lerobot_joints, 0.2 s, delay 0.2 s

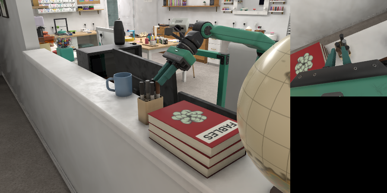R joints 11 -5 82 54 0, 482 -94 145, 73 -14 -67, -19 -98 0, 19. Camera 950 501 389, -53 -77 -37, -82 58 -4
{"j1.pos": 11.0, "j2.pos": -4.5, "j3.pos": 82.2, "j4.pos": 54.4, "j5.pos": 0.0, "grip.pos": 18}

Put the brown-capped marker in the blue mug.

{"j1.pos": 11.0, "j2.pos": -4.0, "j3.pos": 82.4, "j4.pos": 53.6, "j5.pos": 0.0, "grip.pos": 0}
